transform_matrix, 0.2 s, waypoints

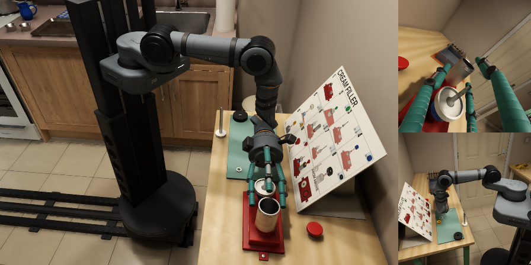R 683 -118 986, 56 -82 -4, -3 -7 100, 75. Base. Camera 863 -567 1615, -51 55 -66, 75 66 -2
matrix: 0.826 -0.026 0.564 0.683 0.561 -0.070 -0.825 -0.118 0.061 0.997 -0.043 0.986; gripper: 0.075
base: 0.000 0.000 0.000

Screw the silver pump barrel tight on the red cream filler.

matrix: 0.835 -0.070 0.546 0.679 0.512 -0.267 -0.816 -0.114 0.203 0.961 -0.188 1.002; gripper: 0.066
